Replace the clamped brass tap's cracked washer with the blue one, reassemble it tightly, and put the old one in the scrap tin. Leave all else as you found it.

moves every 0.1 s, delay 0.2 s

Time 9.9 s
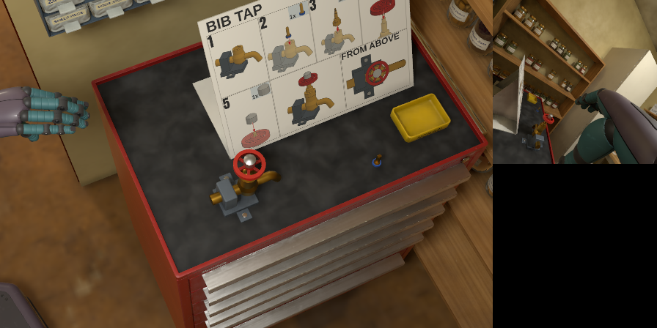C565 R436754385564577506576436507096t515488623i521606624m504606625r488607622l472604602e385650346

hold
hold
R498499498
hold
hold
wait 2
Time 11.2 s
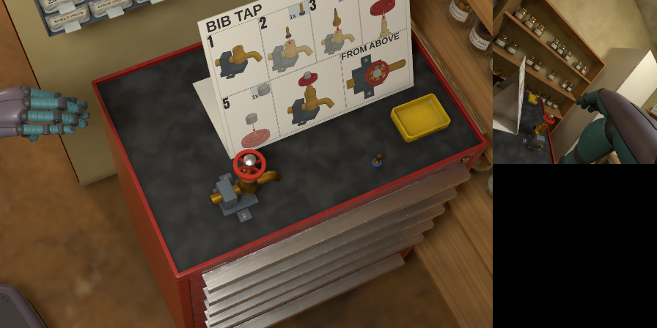C565 R436754384564577507576436509096t515488623i521606624m504606625r488607622l472604602e386650344

B499467524
B499463528
B498458531
B498453534
R500499497 B499449538
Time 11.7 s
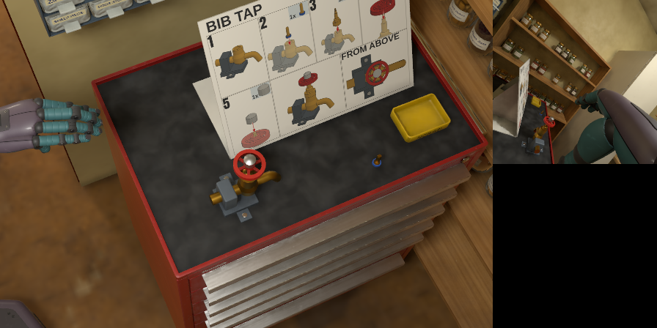C565 R442754380563577513575436516096t515488623i521606624m504606625r488607622l472604602e396650335

B499445541
B499442543
B499439545
B499436547
B498433549
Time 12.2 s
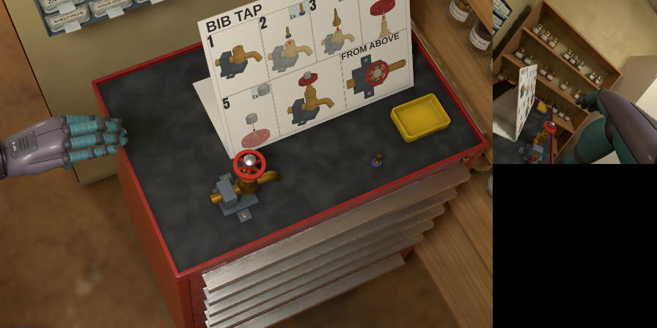C565 R453753374560577523572436528096t515488623i521606624m504606625r488607622l472604602e414649323

B498431551
B499429552
B499428553
B499427554
B499426555
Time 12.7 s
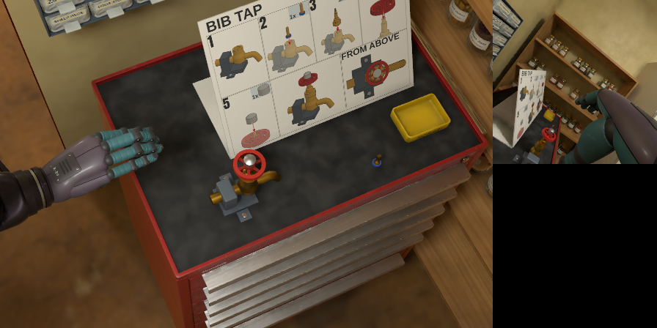C565 R467753369554577534565436541096t515488623i521606624m504606625r487607622l472604602e439649312

B500426555
B499427554
B499428553
B499428552
B499430551
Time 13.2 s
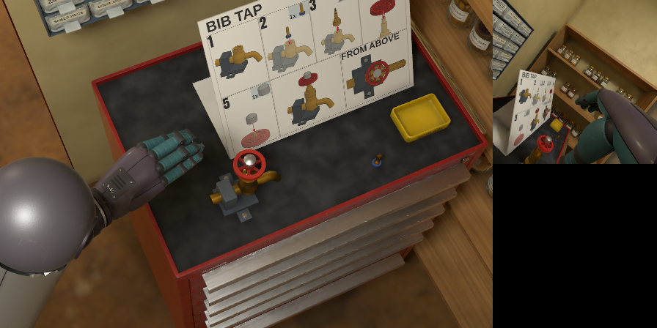C565 R482753367546577545555436554096t515488623i521606624m504606625r487607622l472604602e466649305

B499432550
B499435549
B499437547
B499441544
B499444541
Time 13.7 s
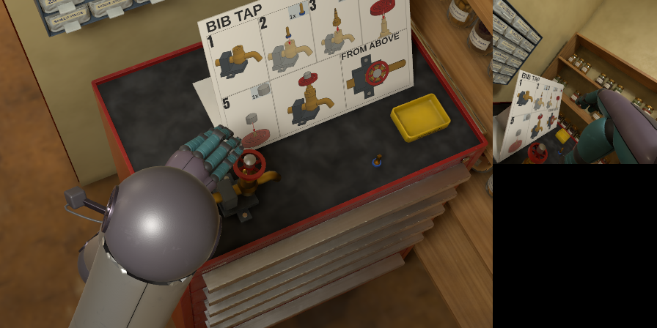C565 R496753368537577553544436563096t515488623i521606624m504606625r488607622l472604602e493649304

B498448538
B498452535
B499456532
B499461529
B498466526
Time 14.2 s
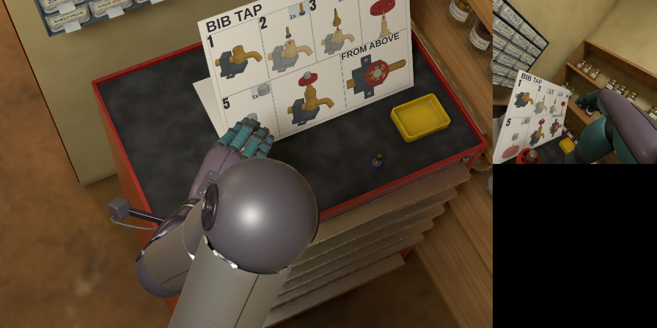C565 R507753371529577557535436569096t515488623i521606624m504606625r487607622l472604602e512649307

B498471522
B499476518
B499481513
B499486509
B500492506
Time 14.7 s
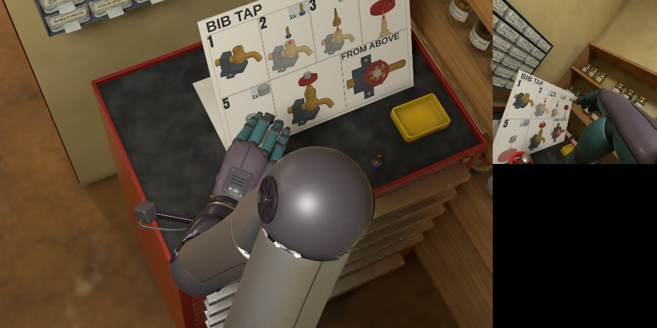C565 R512753373524577559529436571096t515488623i521606624m504606625r488607622l472604602e523649310

hold
hold
hold
hold
hold
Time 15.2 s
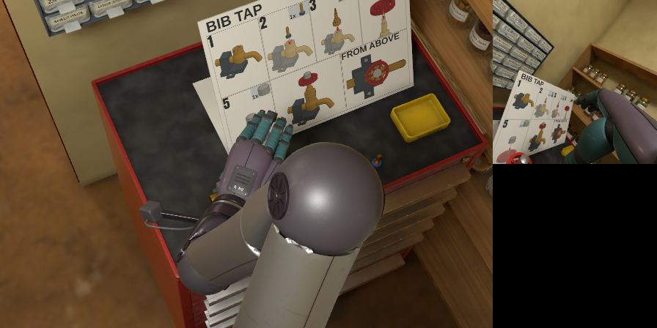C565 R513753373524577560528436571096t515488623i521606624m504606625r487607622l472604602e524649310

hold
hold
Ri501500500r500487501l500497502
Ri502500500m501500500r500460494l502476507
Rm502500500r502439468l506444494
Ri502500500r503449451l507439465
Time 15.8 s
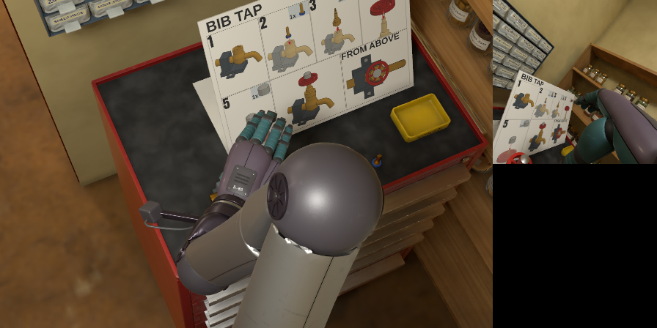C565 R513753373524577560528436571096t515488623i522606624m504606625r488599622l472602603e524649310

Rr502475452l504461454
Rr501495474l502490464
Rl500500488
Rt500502501i500497501m500498500r500500498l501501495
R500501500499503500500t500512501i500485501m500488500r500500499
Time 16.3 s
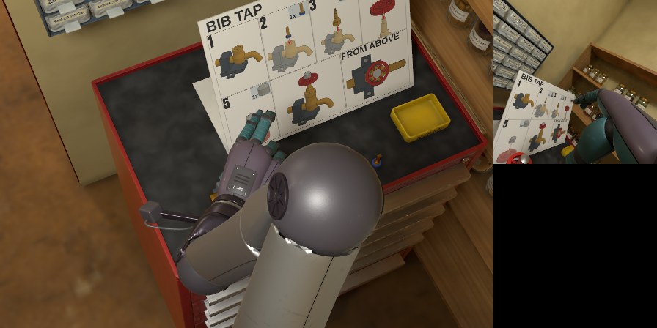C565 R513753373524577560528436571096t515488623i524605624m506606625r490540568l478538563e524649310

R500502501498508501500
R499506504496516503500t500513501i500489500m500488500
R499509508493526504500t500512500i500490500m500488500l500500499
R499513511491536507500t500513500i500489500m500488500
R498517513490544510500t500511500i500489500m500488500e489523532
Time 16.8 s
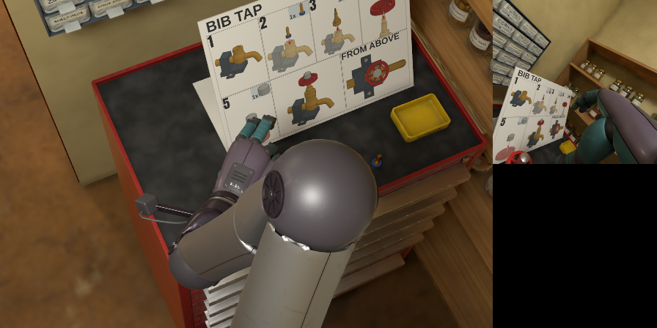C565 R513755374529579554538439569075t515502625i524590626m506593625r490540566l479539560e521651314

R498520513490548513500t500511500i500489500m500488500e494530536
R499521513490550514500t500510500i500495500m500489500e498535537
R500520513493551516500i500495500m500495500e501537535
R501520513495551516500t500502500m500497500e504539533
R502521512498551517500i500497500m500498500e508539529
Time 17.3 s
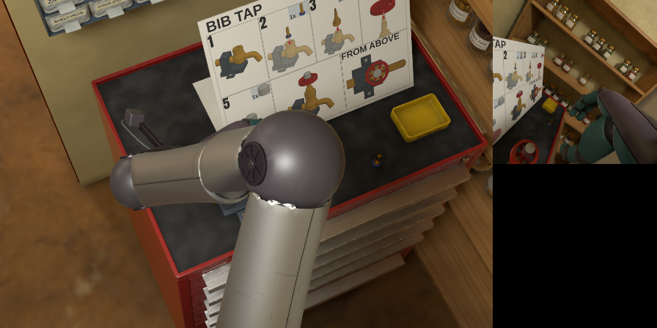C565 R513763379539591516585458532040t515519625i524575626m506574625r490540566l479539560e518664328

R503521512501551517500t500507499i499494499m500494499r500500498l500501499e511539525
R504520511504551516500t500502500i500499500m500499500r500500499l501500500
R504520511506551515500i500501500r500500501
R503519509508546513500r500500501l500500501
R503517508508541511500
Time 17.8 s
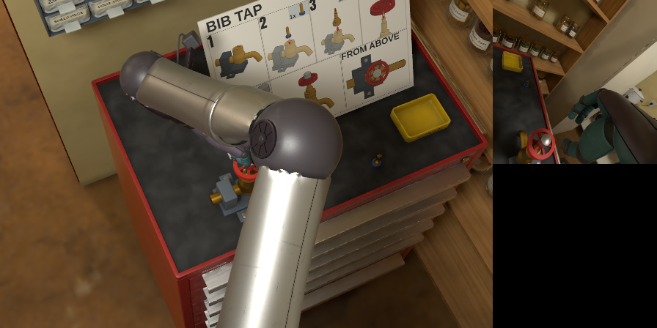C565 R513773384517598493589482459031t515524624i523570625m506570625r490540565l479539559e523680339

R502512505507531508500t500499500
R502508503505522505500
R500504501503512503500
R500502500502506501500
hold
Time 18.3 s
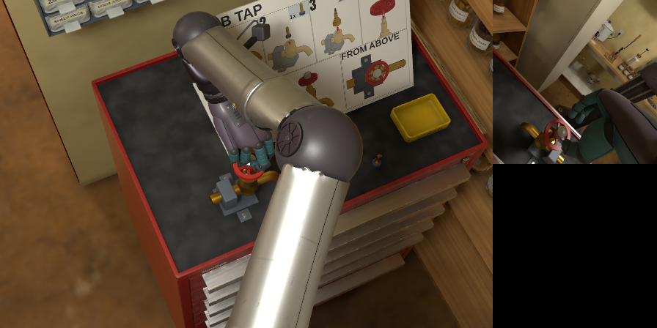C565 R513780388501600499557499418035t515522625i524572626m506571625r490540566l478539560e529687341

hold
hold
R501501498
R501504498
R502509497
R502513497t500506500i500494500m500495500
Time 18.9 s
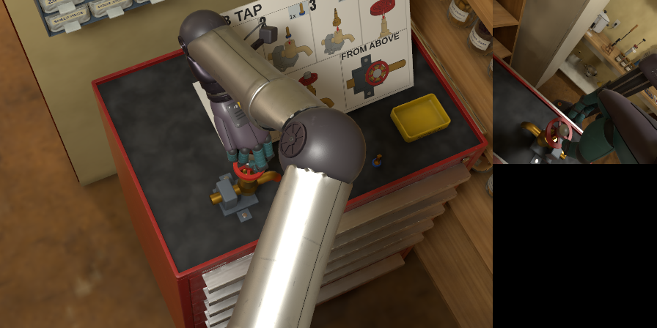C565 R513780388500600500555500416035t515522625i524572626m506571625r490540566l478539560e530687341

R502515497
R501515498i500494500m500495500
R500511498t500505500i500494500m500495500
R500507499t500504500i500494500m500495500
R500503499500499500500t500504500i500494500m500495500
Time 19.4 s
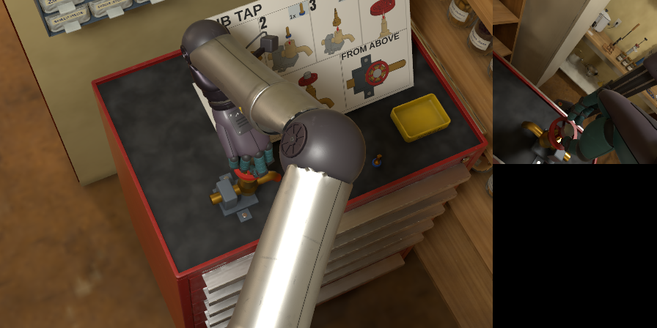C565 R513787387500600500555500416024t515527625i524566626m506566625r490540566l478539560e530690342

Rt500500499i500494500m500495500
Rt500501500i500498500m500499500
R500500499t501512497i499494498m500496498r500500499l501500499
Rt502523493i498490496m500491496r500500497l501500497
R500500499t503529489i497485494m500487494
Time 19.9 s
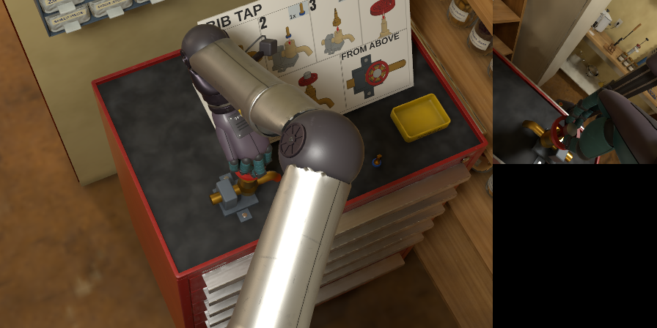C565 R513788387500600500555500417017t515529625i524561626m506561626r490540566l478539560e530691342

Rr500500497l501500497
R501500498500498500500t504528489i497484494m499486494r500500497l501500497
R500499498500488500500
R500499498500475500500i497485494m499487494r500500497l500500498
R500499498501459500500r500500497l500500498
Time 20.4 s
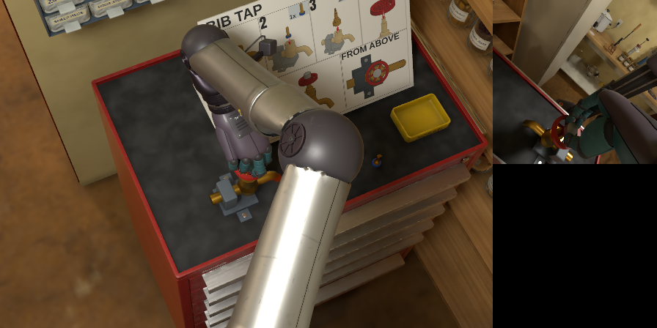C565 R513788387500600500557500418012t515532624i524559626m506560625r490540562l479539555e530690342

R501499499501445500500
R501499499500437500500t499528488r500501498l500501498
R502498500500434500500
R502498502500433500500t492526488i497483493m501493496r500501498
R501498502501433500500
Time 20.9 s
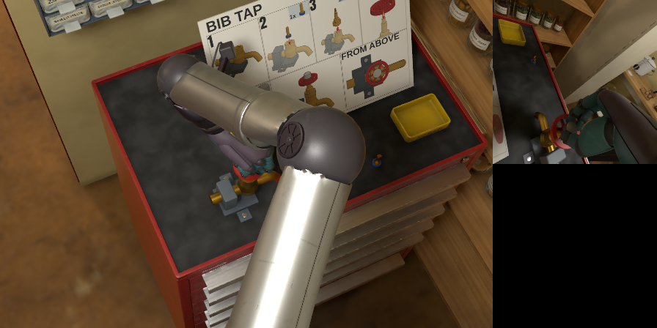C565 R513788387500600500597500477009t524534624i524560626m505556624r490540558l479540553e530680337

R501498502501433500500t491526489r500501499l500501499e523474472
R501498500501433500500i496487495m500489495
R501498499501433500500
R502498498501433500500t503528489i496490496r499501499e533486467
R502498499500434500500
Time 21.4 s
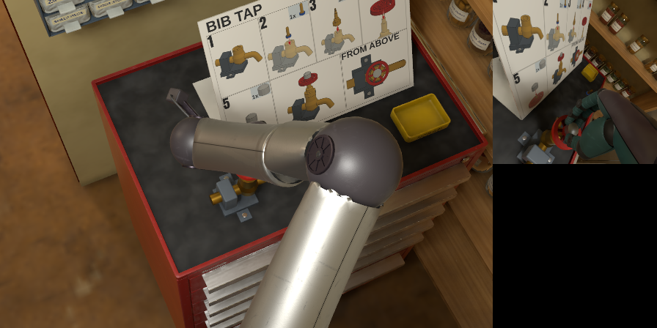C565 R513788388500600500569500572011t512532624i525556625m506560625r490541557l478541551e539668325

R502498499500434500500
R502498499501433501500
R502498500501433501500t504528488r500501500
R502498501501433501500e507507502
R502498501500434500500
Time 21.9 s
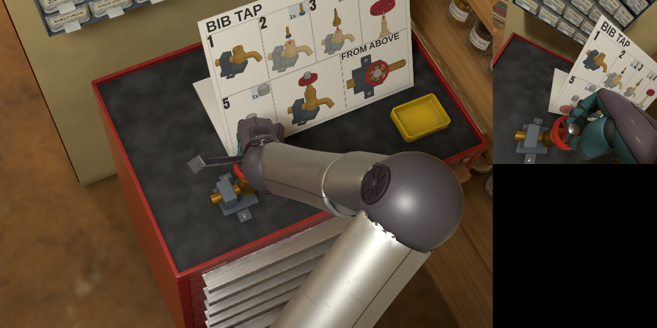C565 R513788387500600500474500596012t513532624i524557625m505560625r490542556l478541551e550666315

R501498501500434500500
R501498501500434500500
R501498501500433500500
R501499501499433500500
R500499501499434500500t503527489i497487495m500487494
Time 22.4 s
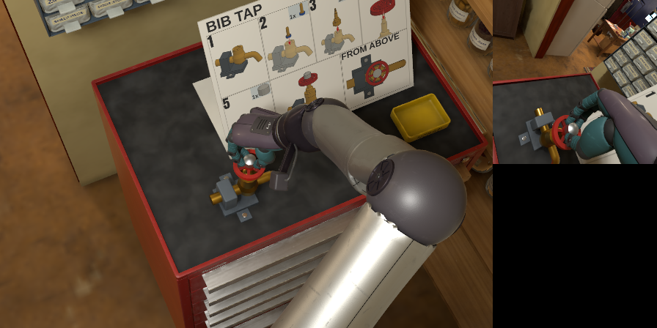C565 R513788387500600500404500527012t514533624i524558625m505560625r490543556l478541551e550675323

R500499501499436500500
R499499500500445500500
R499499500500458500500
R499499500500475499500
R499499500500488499500t501521493i498489496m500490496
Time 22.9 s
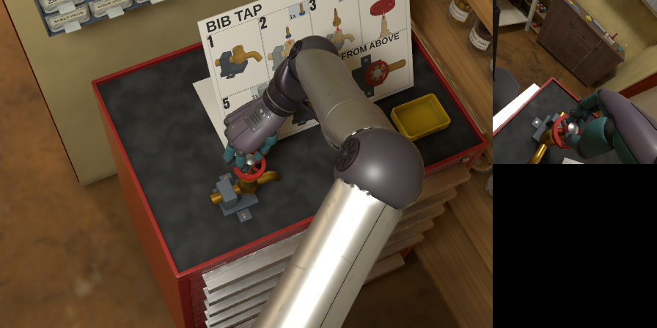C565 R514788387499600500423500437012t515533624i524558625m505560625r490543556l478541551e542688336

R499498500t500507498i499496499m500497499
R499498500500500500500t500499500i500501500m500501500
Rt500497500i500503500m500503500
Rt500495500i500505500m500505500
Rt499493500i500508500m501508500r500499502l500499501
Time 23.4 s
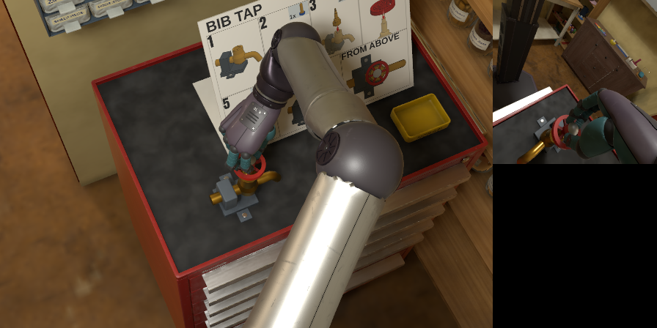C565 R514788387500600500434500425015t516531624i524560626m505561625r490543556l478541551e540689337

Rt500496500i499508499m501506500r500498506l501498505
Ri500504499m501503500r500499504l500499504
R500499498500502500500i500501500r500499503l500499503
R500499498500512500500m500499500r500500502l500500502
R500499498500524500500i500499500
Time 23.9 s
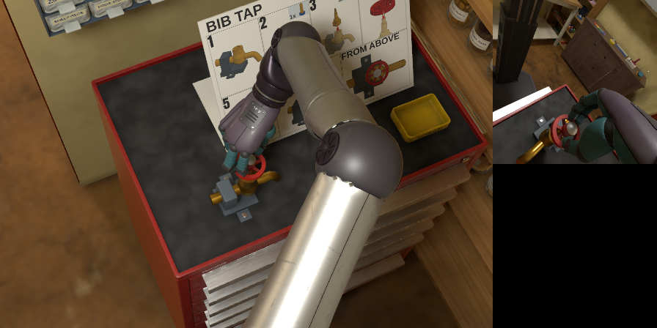C565 R513788387500600500433500425029t515525624i524569625m506569625r490541561l478540555e540689337

R501499499500541500500i500499500r500500502l501500502
R501499499500555500500r500500502
R501499499501564500500r500500502l500500502
R500499498501567500500r500500502l500500502e515465466
R500499498501567501500
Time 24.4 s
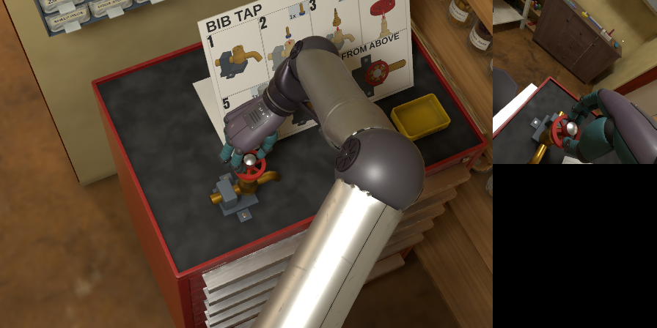C565 R513788387500600499405500470028t515525624i524568625m506568625r490541564l479539558e548681329

R500499499500567501500r500499501
R500499499500567500500
R500499499501567500500
R500499498501567500500
R501500497500567500500e499494495
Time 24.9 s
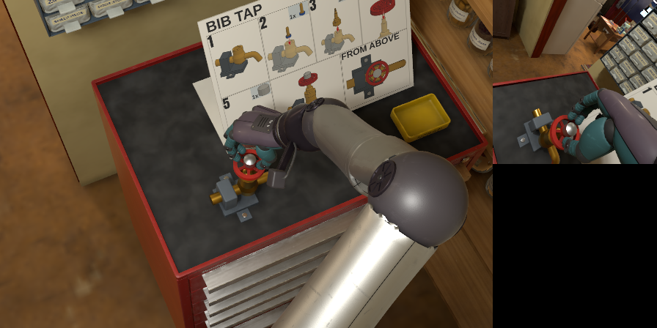C565 R513788388500600499426500567028t515525624i524568625m506568625r490540566l478539559e550668316

R501500497500567499500
R500500497500567499500
R499499498500567499500e473506526
R499499498500567499500
R499499498500567499500
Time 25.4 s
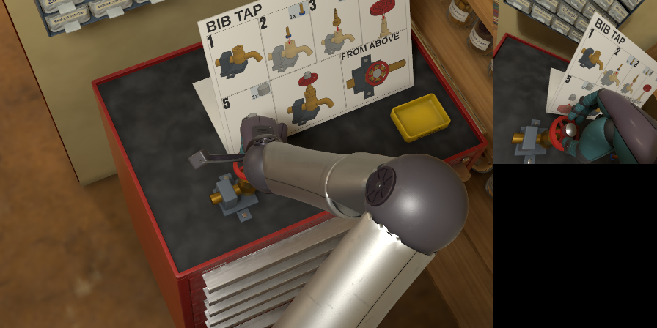C565 R514788388499600500520500598028t515525624i524568625m506568625r490540566l478539559e545667319

R499499497499567499500e469520533
R498499497499567499500
R498500498499567500500
R498500498499567500500
R498500498499567500500
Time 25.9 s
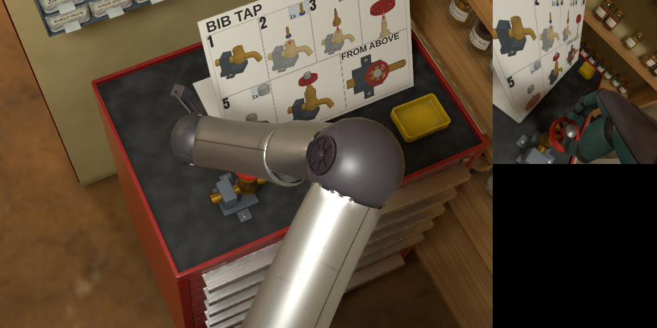C565 R514788387500600501595500533028t515525624i524568625m506568625r490540566l478539559e533675333

R498500499499567500500
R499500499499565500500t500504500i500495500m500495500
R499500499499555500500
R500499499499542500500t500504500i500495500m500495500
R500499499500525500500t500504500i500495500m500495500
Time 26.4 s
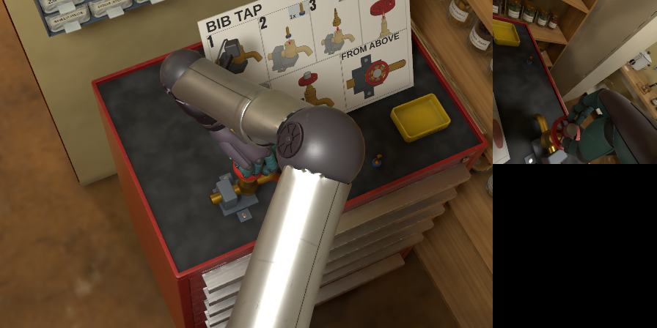C565 R513788387500600500577500436024t515527624i524566625m506566625r490540566l478539559e529687341

Rt500504500i500495500m500495500
R500500499t500499500i500495500m500495500
Rt500504499i499498499m500498499
Rt501513496i499495498m500495497r500501498l501500498
R500500500500498500500t502521493i498492496m500492495r500500497
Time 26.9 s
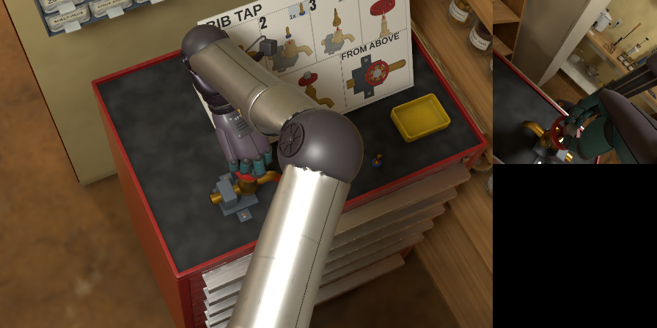C565 R513788387500600500555500416017t515528625i524560626m506560626r490540566l478539559e529690342

R500500499500489500500t503522492i498490496m500491495l501500497
R500499499500476500500t503521493i498489496m499490495r500500497
R500499499500459500500m499490496r500500497l501500498
R501499499500445500500l500500498
R501499499500437500500m500491496r500500497l500500498e505473485
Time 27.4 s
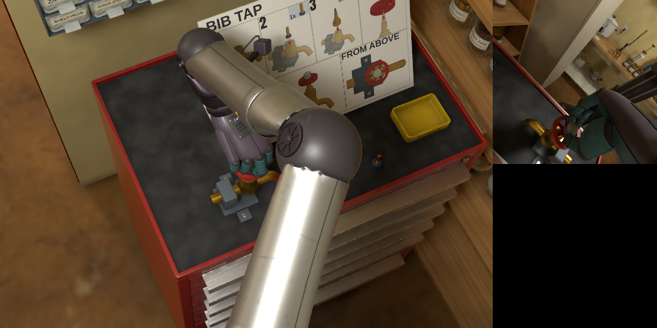C565 R513788387500600500569500428013t515531624i524560625m506559625r490540562l479539556e528687341

R501499499500434500500
R501499499500433500500t501520493r500501497l500501498
R500498499500433500500
R500498499500433500500
R500499499501434500500t500520493r500501499l500501498e527477470
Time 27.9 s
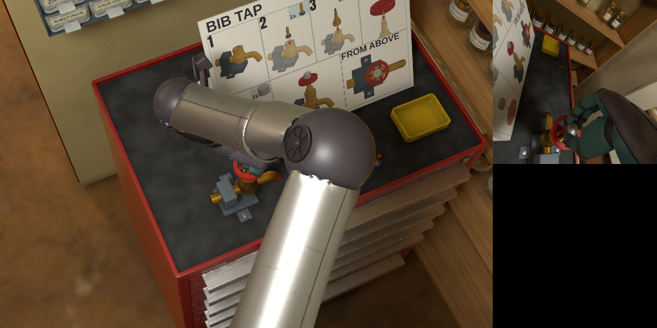C565 R513788387500600500598500518013t516531624i524559625m505559625r490540558l479540553e532674333

R500499499501434500500
R500499499501434500500e534487468
R501499499500433500500i498490497m500492497r499501499l500501499
R501499499500433500500
R501499499500434501500
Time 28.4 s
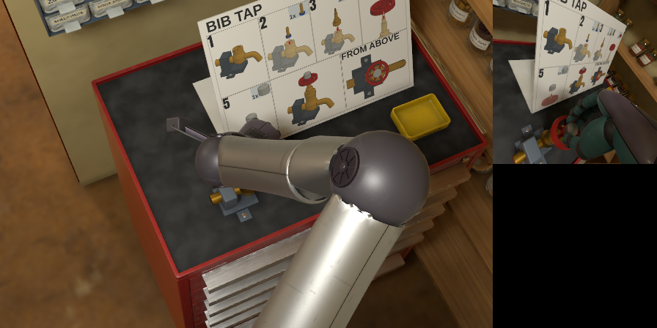C565 R513788387501600500535500594013t516531624i524559625m505559625r490542557l478541551e545667319

R501499500500434501500
R500499500500434501500
R501499500500433501500e504515512
R501499499500433501500
R501499500500434501500
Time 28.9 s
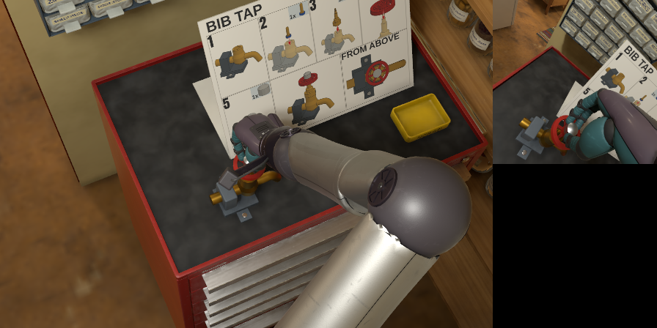C565 R513788387501600500437501578013t516531624i524559625m505559625r490542556l478542551e550668317

R501499500500434500500
R501499500500434500500e488534534
R500499500500434500500
R500499500499436500500
R500499500499445500500
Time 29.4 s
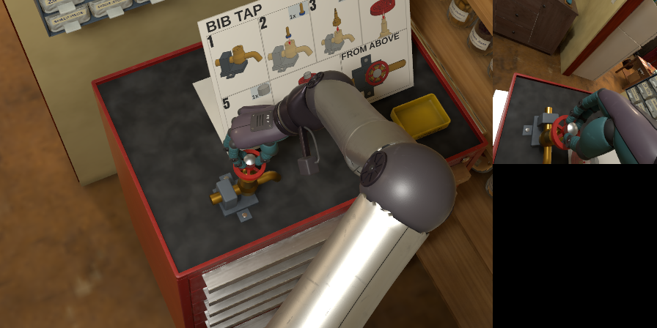C565 R513788387500600501401500485013t516532624i524559625m505559625r490542556l478542551e547681329

R500499500499458499500t499520493i498490496r500501500
R500499500500475499500
R500499499500488499500t499515495i498492497m500493497
Rt500505499i499497499m500498499
R500499499500500500500t501499500i500501500m500501500r500499500
